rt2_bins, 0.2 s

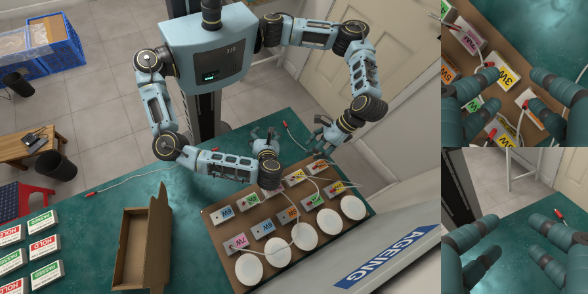R 387 47 174, -74 47 -47, 53 85 2, 27, tips 19 -22 131, 19 22 131, -19 23 131, -19 -22 131. L 511 183 156, -4 -38 -92, -68 69 -25, 28, tips 19 22 131, 19 -22 131, -19 -22 131, -19 23 131. Base. Camera 665 -276 816, -41 22 -88, 44 90 2

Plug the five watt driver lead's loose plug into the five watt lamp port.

0 124 140 121 133 137 139 193 128 128 128 128 128 128 128 128 128 128 128 128 123 122 129 117 140 137 191 128 128 128 128 128 128 128 128 128 128 128 128 128 128 128
